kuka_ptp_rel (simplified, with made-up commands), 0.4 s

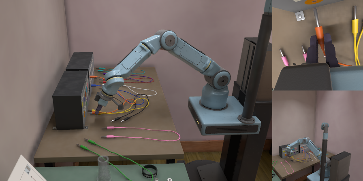R joints -12 50 14 77 -47 38 37, 728 204 68, 46 0 -89, -1 -100 0, 12. Torso joints 510. Base. Camera 621 1401 748, -6 -90 -43, -100 7 1

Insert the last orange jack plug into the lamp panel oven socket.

PTP_REL {A1 -0.06, A2 0.73, A3 -0.15, A4 -0.58, A5 0.01, A6 -0.21, A7 -0.01}
GRIP(0.0)
